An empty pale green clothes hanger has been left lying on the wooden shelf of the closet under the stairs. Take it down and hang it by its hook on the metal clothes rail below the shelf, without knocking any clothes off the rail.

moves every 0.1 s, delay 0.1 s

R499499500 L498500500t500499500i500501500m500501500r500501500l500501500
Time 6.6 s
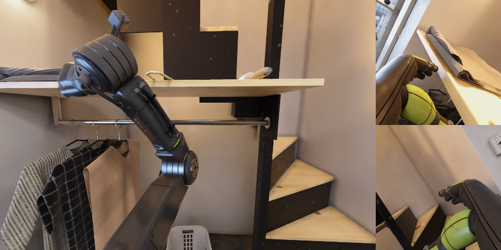C507 R610518253479508597588458523096t515488623i521606624m504606625r487607622l472604602e601564136 L437484344480523595596524514096t515512623i521394624m504394625r487393622l472396602e494540339

L493498496503499501500t500489501i500512501m500512500r500512500l500509505
L485496490508498504500t500488501i500514501r500512500l500508504
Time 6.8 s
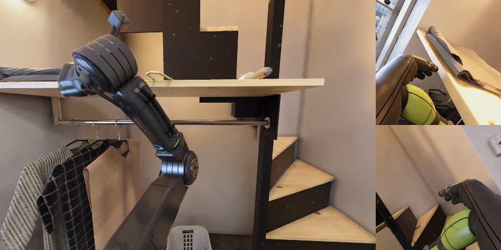C507 R610518253479508597588458523096t515488623i521606624m504606625r487607622l472604602e601564136 L436484344480523595596525514096t515511623i521396625m504395625r487394622l472397603e494540339

L477495485512497506500t500486501i500513500m500512500r500512500
L472494484514496507500t500494501i500502500m500501500l501505502
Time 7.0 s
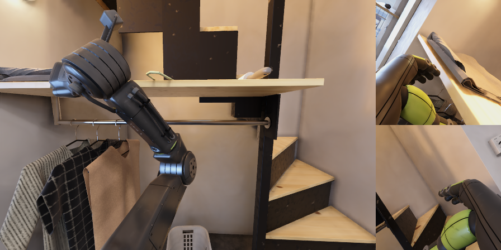C507 R610518253479508597588458523096t515488623i521606624m504606625r487607622l472604602e600564136 L431483340477512596594528519077t515499624i521409625m504406625r487406622l472406607e491541340

L469493486514495508500t501480500i500509501m500505500r500506500l500504502
L469493488514493509500t500494500i500504500m500502500e478514511
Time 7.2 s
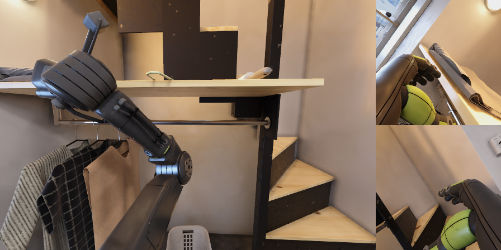C507 R610518253479508597588458523096t515488623i521606624m504606625r487607622l472604602e601564136 L426481338474503596592530524073t515496625i521410625m504407625r488409622l473408608e490542341

L471494490515492509500t501482499i500511500m500506500e475520512
L473494492515492508500t499507499i500498499m500503500e476524512
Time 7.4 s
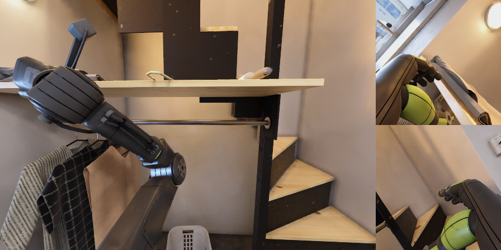C507 R610518253479508597588458523096t515488623i521606624m504606625r487607622l472604602e601564136 L420479335469491595588534532059t516487625i521415626m504410625r488412622l472410609e485544343

L477495493514492508500
L480495494513491509500
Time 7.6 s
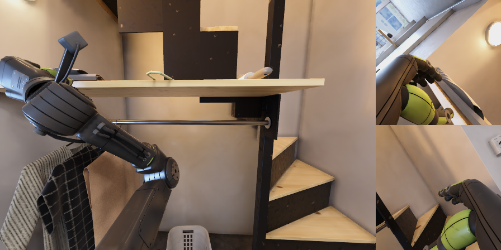C507 R610518253479508597588458523096t515488623i521606624m504606625r487607622l472604602e601564136 L413477333463476590583536544061t515489624i521415625m504412625r488412622l472410609e478552346

L485496495513490509500i500498500
L489497495513490509500
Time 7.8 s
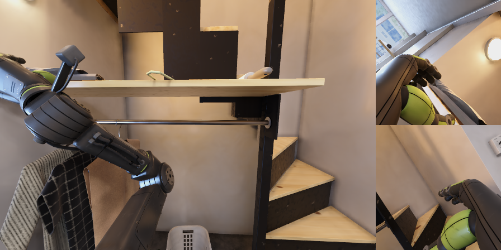C507 R610518253479508597588458523096t515488623i521606624m504606625r487607622l472604602e601564136 L410476332460467586578537551065t515492624i521413625m504412625r488412622l472410609e475555347

L494498495513490509500
L498500496512490510500
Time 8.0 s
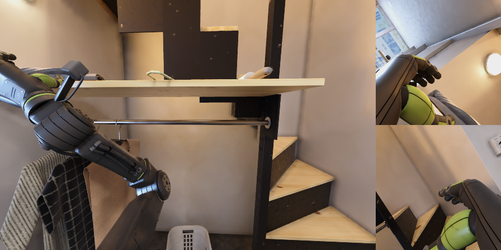C507 R610518253479508597588458523096t515488623i521606624m504606625r487607622l472604602e601564136 L408475331457456579571536560066t515493624i521413625m504412625r488412622l472410609e472563348

L501502496511489510500
L504503497511489510500
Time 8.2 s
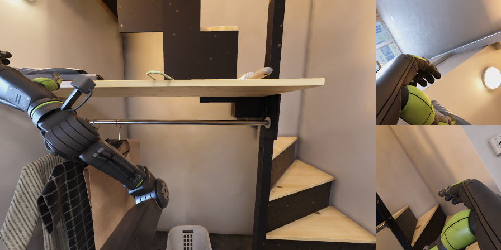C507 R610518253479508597588458523096t515488623i521606624m504606625r487607622l472604602e601564136 L408475329455446571564536568066t515493624i521413625m504412625r488412622l472410609e471570348

L508505498510488510500
L510507498510488510500
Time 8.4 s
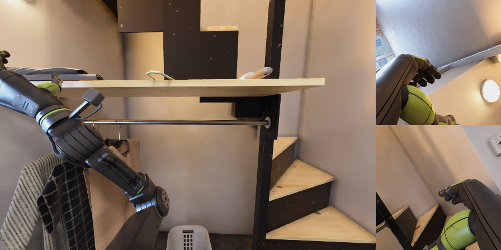C507 R610518253479508597588458523096t515488623i521606624m504606625r487607622l472604602e601564136 L409476328453435560552535578066t515493624i521413625m504412625r488412622l472410609e472581347

L513509499509488510500
L515512499508487510500
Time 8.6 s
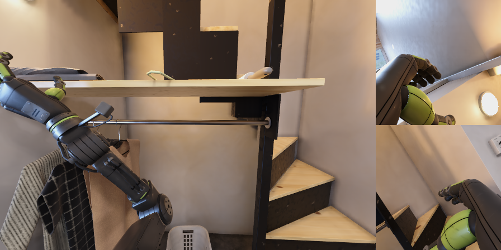C507 R610518253479508597588458523096t515488623i521606624m504606625r487607622l472604602e601564136 L412478328453428551542532585066t515493624i521413625m504412625r488412622l472410609e476586346

L518513500507486510500
L520513500506485511500
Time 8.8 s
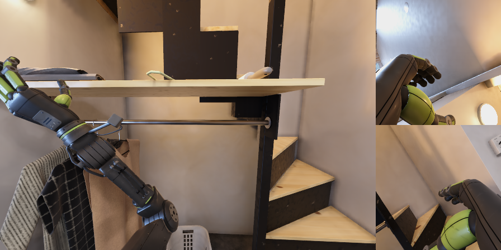C507 R610518253479508597588458523096t515488623i521606624m504606625r487607622l472604602e601564136 L416481328454421542530531590066t515493624i521413625m504412625r488412622l472410609e482590344

L522513500504485510500
L522513500504485510500
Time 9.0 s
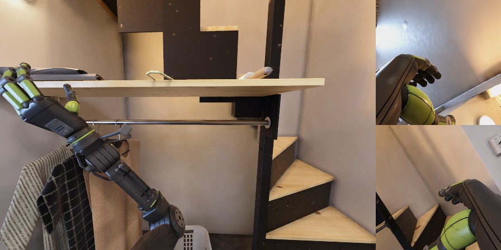C507 R610518253479508597588458523096t515488623i521606624m504606625r487607622l472604602e601564136 L421484328456417534517530594066t515493624i521413625m504412625r488412622l472410609e486593342

R499499499 L524512500503485510500
L525511501502484509500
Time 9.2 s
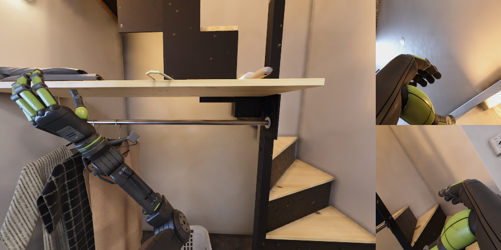C507 R610518253479508597588458523096t515488623i521606624m504606625r487607622l472604602e601564136 L425486328459414529507528596066t515493624i521413625m504412625r488412622l472410609e488594341

L526509501501484509500
L526508501500484509500e505510494
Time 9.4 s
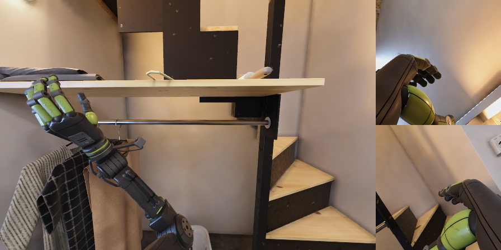C507 R610518253479508597588458523096t515488623i521606624m504606625r487607622l472604602e601564136 L433489328462410522490527596066t515493624i521413625m504412625r488412622l472410609e490598338

L526507500500484508500e504509494
L527505501500484508500
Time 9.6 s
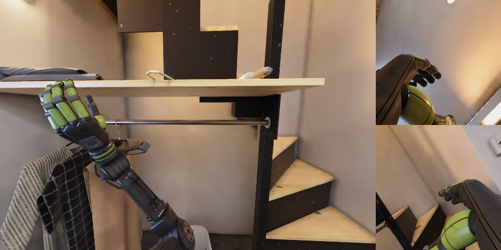C507 R610518253479508597588458523096t515488623i521606624m504606625r487607622l472604602e601564136 L437490328464408518480527594066t515493624i521413625m504412625r488412622l472410609e491599338

L527504501499483508500
L526503502499483508500
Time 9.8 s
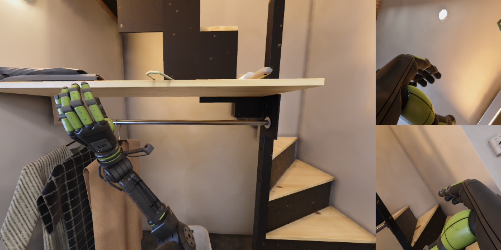C507 R610518253479508597588458523096t515488623i521606624m504606625r487607622l472604602e601564136 L445492328469406513463525589066t515493624i521413625m504412625r488412622l472410609e491603336

L524502502499484508500
L524501503498484509500
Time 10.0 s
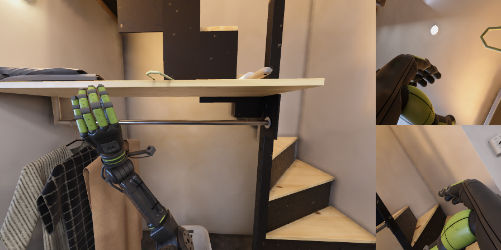C507 R610518253479508597588458523096t515488623i521606624m504606625r487607622l472604602e601564136 L450492329472405511453524585066t515493624i521413625m504412625r488412622l472410609e491604335

L523499503498484509500
L522498504498484508500
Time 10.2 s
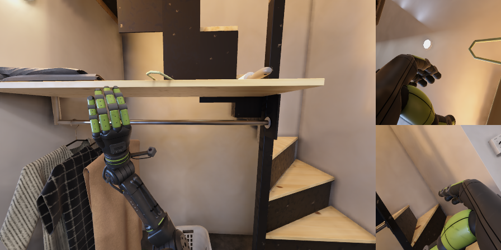C507 R610518253479508597588458523096t515488623i521606624m504606625r487607622l472604602e601564136 L457492330478403509439521576066t515493624i521413625m504412625r488412622l472410609e486608335

L521497505497484508500
L520496505497484509500e481504502
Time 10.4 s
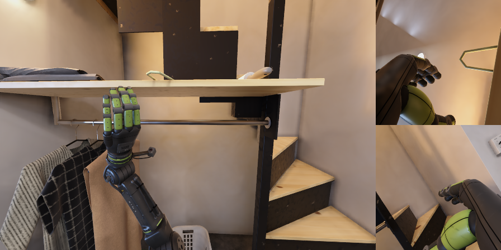C507 R610518253479508597588458523096t515488623i521606624m504606625r487607622l472604602e601564136 L461492331482402508431519570066t515493624i521413625m504412625r488412622l472410609e485608335

L518494504497485509500e479501504
L517493503497485509500e475500504
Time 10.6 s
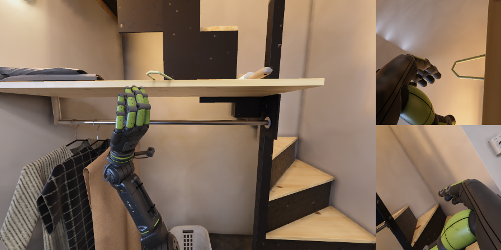C507 R610518253479508597588458523096t515488623i521606624m504606625r487607622l472604602e601564136 L466491332487401509422515560066t515493624i521413625m504412625r488412622l472410609e481609335

L515492502497484509500e471498505
L514491500497484509500
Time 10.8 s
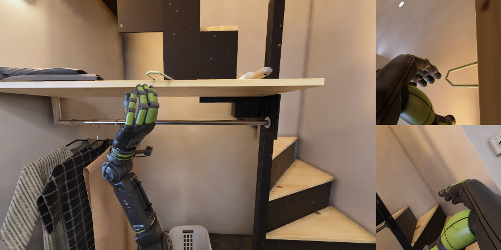C507 R610518253479508597588458523096t515488623i521606624m504606625r487607622l472604602e601564136 L471489333494401510412510547066t515493624i521413625m504412625r488412622l472410609e472609336

L513491498496485508500
L511491495496486507500
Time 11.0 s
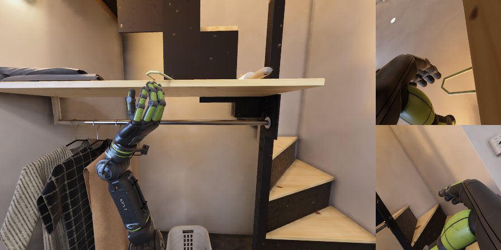C507 R610518253479508597588458523096t515488623i521606624m504606625r487607622l472604602e601564136 L473488333498401512408507539066t515493624i521413625m504412625r488412622l472410609e469609337

L508491493497488506500
L506492492498490504500
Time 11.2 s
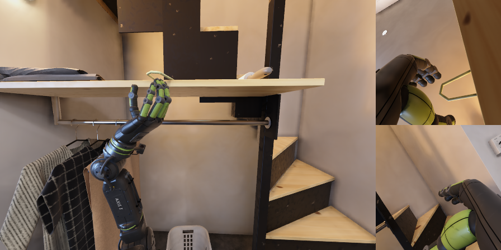C507 R610518253479508597588458523096t515488623i521606624m504606625r487607622l472604602e601564136 L476486332502401515404502527066t515493624i521413625m504412625r488412622l472410609e458605338

L504495494498493502500
L502498497499497501500
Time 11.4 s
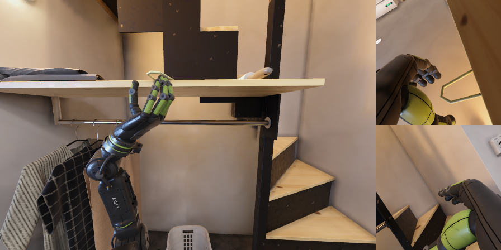C507 R610518253479508597588458523096t515488623i521606624m504606625r487607622l472604602e601564136 L478485330503401517402501521066t515493624i521413625m504412625r488412622l472410609e455603339

L500499499
hold
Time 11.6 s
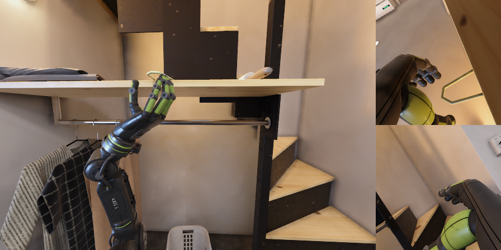C507 R610518253479508597588458523096t515488623i521606624m504606625r487607622l472604602e601564136 L478484330503402517402500521066t515493624i521413625m504412625r488412622l472410609e455603339

L499499500
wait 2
L499498499
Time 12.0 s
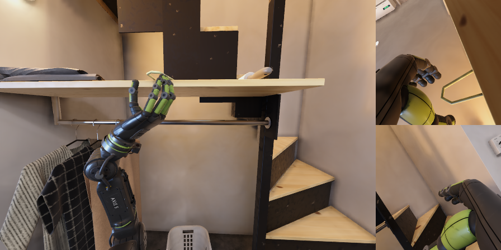C507 R610518253479508597588458523096t515488623i521606624m504606625r487607622l472604602e601564136 L478484330503402517402500521066t515493624i521413625m504412625r488412622l472410609e455603339

hold
hold
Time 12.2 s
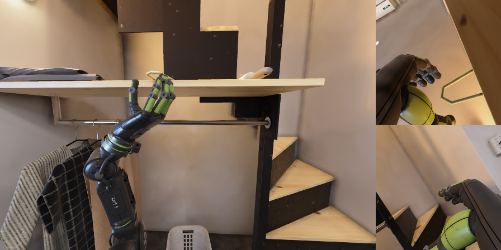C507 R610518253479508597588458523096t515488623i521606624m504606625r487607622l472604602e601564136 L478484330503402517402500521066t515493624i521413625m504412625r488412622l472410609e454603339

L500498501
L502489505500499500500
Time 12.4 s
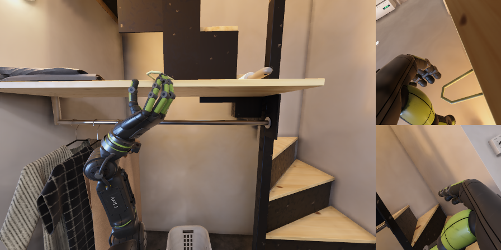C507 R610518253479508597588458523096t515488623i521606624m504606625r487607622l472604602e601564136 L478484330503402517402500521066t515493624i521413625m504412625r488412622l472410609e454603339

L505479509500498501500
L506472512500497501500
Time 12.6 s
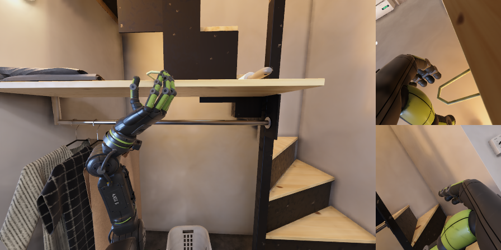C507 R610518253479508597588458523096t515488623i521606624m504606625r487607622l472604602e601564136 L479479333504402517402500519066t515493624i521413625m504412625r488412622l472410609e452598341

L506469514500497500500
L504471513
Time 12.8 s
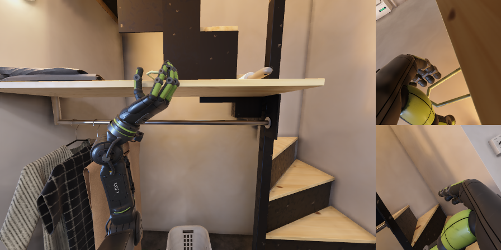C507 R610518253479508597588458523096t515488623i521606624m504606625r487607622l472604602e601564136 L480473336503402517401500517066t515493624i521413625m504412625r488412622l472410609e449591343

L502475512500499500500
L501480509
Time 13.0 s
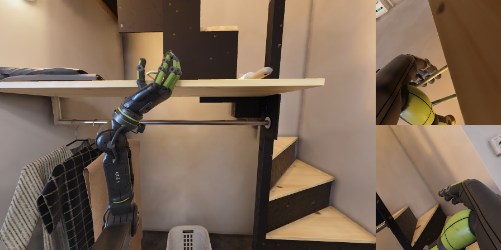C507 R610518253479508597588458523096t515488623i521606624m504606625r487607622l472604602e601564136 L481467339503402517401500516066t515493624i521413625m504412625r488412622l472410609e447586344

L500485507
L500491503
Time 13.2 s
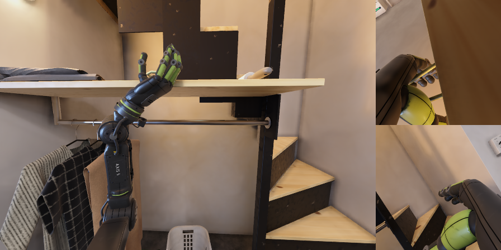C507 R610518253479508597588458523096t515488623i521606624m504606625r487607622l472604602e601564136 L481464340503402517401500516066t515493624i521413625m504412625r488412622l472410609e446583344

hold
hold
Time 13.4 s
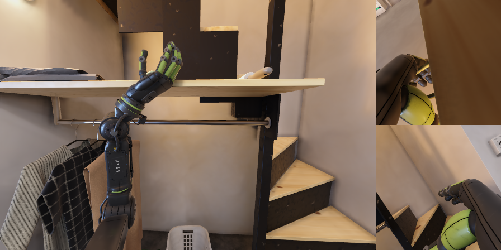C507 R610518253479508597588458523096t515488623i521606624m504606625r487607622l472604602e601564136 L481463341503402517401500516066t515493624i521413625m504412625r488412622l472410609e445582344

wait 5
Lt503484500i500513500m500512500r500513500l497502501
Lt503478501i502507502m499507503r497510502l498515503
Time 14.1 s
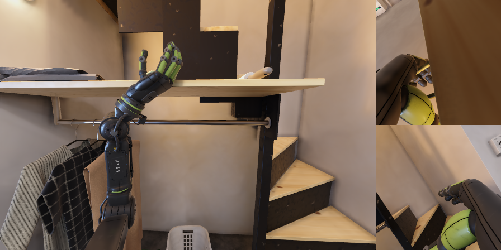C507 R610518253479508597588458523096t515488623i521606624m504606625r487607622l472604602e601564136 L481463341503402517401500516066t515493624i521413625m504412625r488412622l472410609e445582344

Li502516499m500515497r498515498l498515503
Li501516498m500515496r500515497l499515502
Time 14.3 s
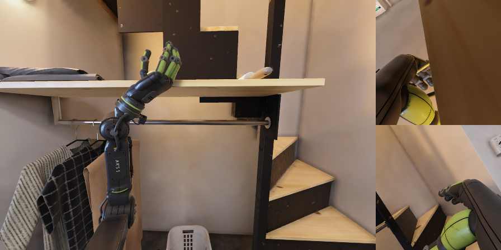C507 R610518253479508597588458523096t515488623i521606624m504606625r487607622l472604602e601564136 L481463341503402517401500516041t517477625i522421626m504420627r486422623l470420611e445582344

Lt501492499i501516497m501515495r501515496l501514500
Lt501490497i500515495m501514494r502514495l503514499
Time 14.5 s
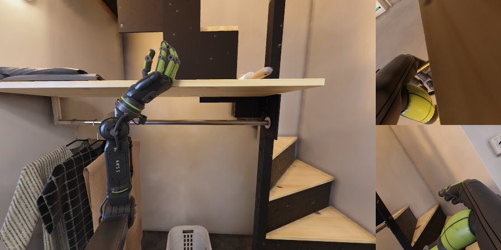C507 R610518253479508597588458523096t515488623i521606624m504606625r487607622l472604602e601564136 L481463341503402517401500516026t517473625i523433625m504432623r486433620l469428612e445582344

Lt501492497i500515495m501513493r502513494l504513498
Lt500494497i498514494m500513492r502513493l505512497
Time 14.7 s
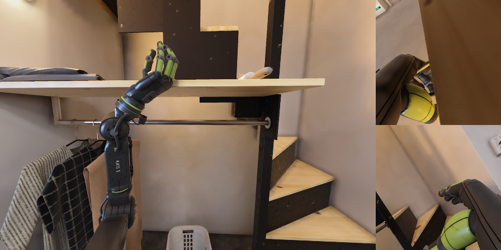C507 R610518253479508597588458523096t515488623i521606624m504606625r487607622l472604602e601564136 L481463341503402517401500516016t518469624i524438623m505439621r487440618l471436612e445582344

Lt499498499i497513494m500512492r501512493l505512496
Lt498501501i497513493m500511491r501511492l505512495
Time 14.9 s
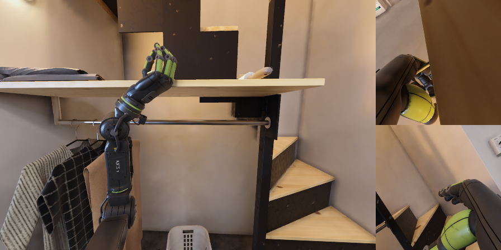C507 R610518253479508597588458523096t515488623i521606624m504606625r487607622l472604602e601564136 L481463341503402517401500516005t518467622i523446620m505447615r488448613l474444610e445582344

hold
hold
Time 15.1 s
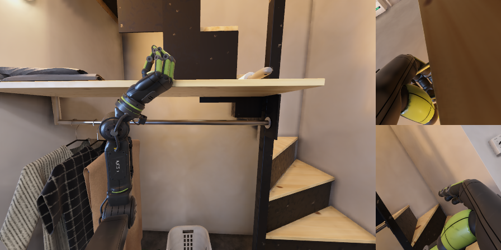C507 R610518253479508597588458523096t515488623i521606624m504606625r487607622l472604602e601564136 L481463341503402517401500516000t517469623i521455615m505457608r490458607l478454606e445582344

Lt499502502i498511491m501508491r500509491l499498499
Lt499503502i499511491m501509490r500509490l503506496
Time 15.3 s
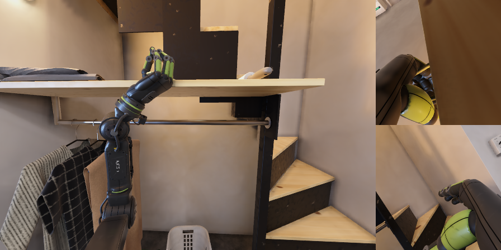C507 R610518253479508597588458523096t515488623i521606624m504606625r487607622l472604602e601564136 L481463341503402517401500516000t516471624i521457614m505459606r489460605l478456605e445582344

Lt500499501m500508489r501509490l504510493
Lt501496501m500507489r502507489l504510493
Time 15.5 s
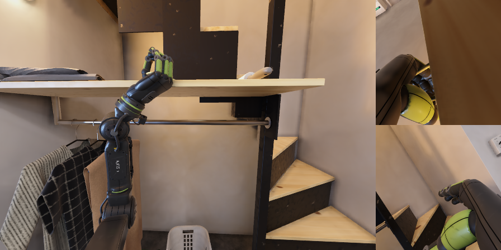C507 R610518253479508597588458523096t515488623i521606624m504606625r487607622l472604602e601564136 L481463341503402517401500516000t515476625i520463609m505464600r489466598l479456604e445582344

Lt502492500m500506488r502506489l504508493
Lt502489500m500504491r502506489l504506494
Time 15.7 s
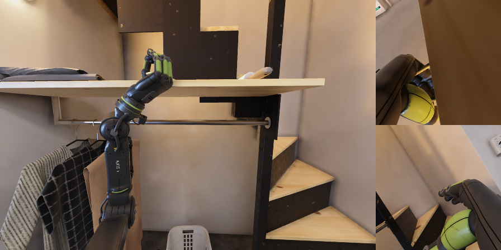C507 R610518253479508597588458523096t515488623i521606624m504606625r487607622l472604602e601564136 L481463341503402517401500516000t515477626i520464608m505469593r490471592l480464599e445582344

Lt503485499m500501493r501504490l503504495
Lt503482498m500499495r500501492l503502496
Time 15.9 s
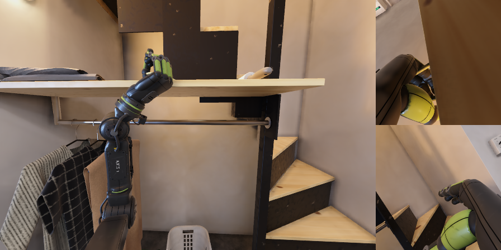C507 R610518253479508597588458523096t515488623i521606624m504606625r487607622l472604602e601564136 L481463341503402517401500516000t516477626i520464608m505472585r492474585l482469595e445582344

hold
hold
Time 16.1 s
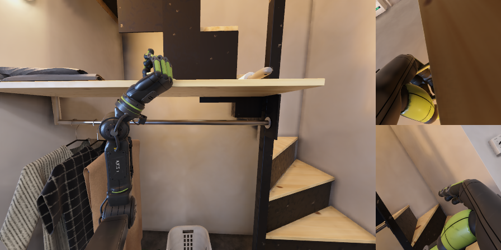C507 R610518253479508597588458523096t515488623i521606624m504606625r487607622l472604602e601564136 L481463341503402517401500516000t516476626i520462609m505472582r492476579l482471592e445582344

L494499490504498502500
L488499480508496504500
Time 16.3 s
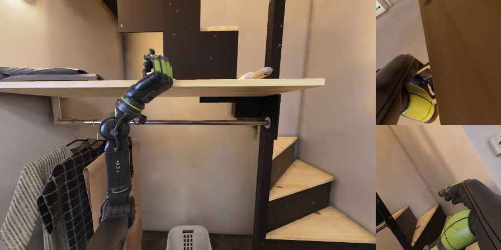C507 R610518253479508597588458523096t515488623i521606624m504606625r487607622l472604602e601564136 L481463340503401517401499516000t517474626i520462609m505471580r492475578l482471591e445582344

L486499474510495504500
L486500471511495505500
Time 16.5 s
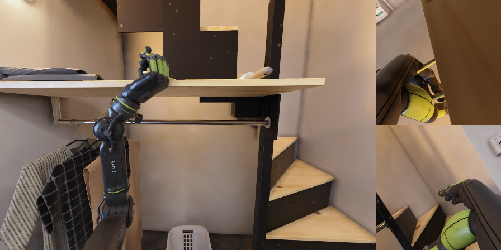C507 R610518253479508597588458523096t515488623i521606624m504606625r487607622l472604602e601564136 L479463336505401512401496513000t517474626i520462609m505471580r492475578l482471591e443581344

L488500469513494505500
L490500468515493505500t499497498m500498496l502500497
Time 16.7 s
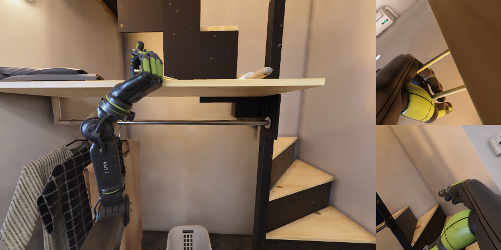C507 R610518253479508597588458523096t515488623i521606624m504606625r487607622l472604602e601564136 L476463330509400504401492509000t517473626i520462609m505471580r492475578l482471591e441580343

L495501469516493504500t499496496
L500502470517494504500t499496496m500498496l502500496
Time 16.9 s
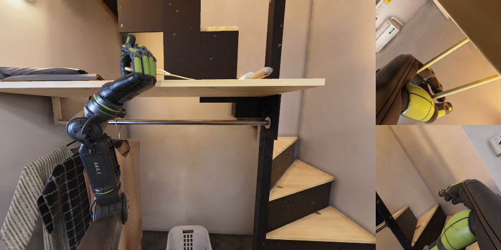C507 R610518253479508597588458523096t515488623i521606624m504606625r487607622l472604602e601564136 L474464321513401490401487500000t517474625i520463608m505470578r492475577l482472589e439578343

L506503473517494503500t500494497m500498496l502501496
L510504474517494502500t500493498m500498495r500500499l503501496e507494503
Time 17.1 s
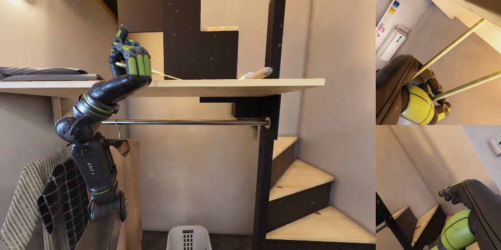C507 R610518253479508597588458523096t515488623i521606624m504606625r487607622l472604602e601564136 L474464316516403482401484496000t516473623i520466607m505469576r492475577l482472588e439577343

L515505476517495501500t499493500i500501500m500498496l503501496
L519506477517496501500
